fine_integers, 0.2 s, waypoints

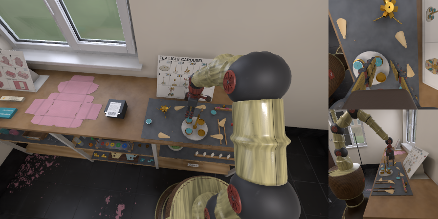R 561 43 99, 1 0 -100, 98 -22 1, 48. Base. Camera 47 194 865, 57 1 -82, 2 -100 0
56114,4320,9938,24532,19581,90,4795,0,0,0

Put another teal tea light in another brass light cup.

58481,-688,9739,23109,21247,57,5197,3,-3,-1
